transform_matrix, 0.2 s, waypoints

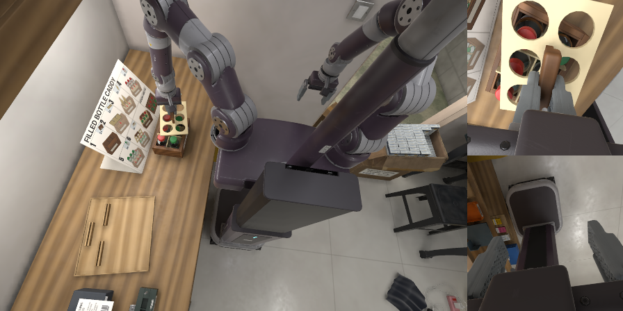R 326 -126 333, 0 0 -100, 0 -100 0, 94. L 253 449 194, 0 0 -100, 25 -97 1, 15. Base. Camera -310 213 1019, 43 -6 -90, 11 -99 12
right matrix: 1.000 0.000 -0.003 0.326 0.000 -1.000 -0.001 -0.126 -0.003 0.001 -1.000 0.333; gripper: 0.094
left matrix: 0.969 0.248 0.005 0.253 0.248 -0.969 -0.004 0.449 0.004 0.005 -1.000 0.194; gripper: 0.015
base: 0.000 0.000 0.000

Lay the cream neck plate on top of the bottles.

right matrix: 1.000 0.000 -0.003 0.326 0.000 -1.000 -0.002 -0.126 -0.003 0.002 -1.000 0.334
left matrix: 0.996 0.094 -0.007 0.221 0.094 -0.996 0.001 0.458 -0.007 -0.001 -1.000 0.191; gripper: 0.000
base: 0.000 0.000 -0.001
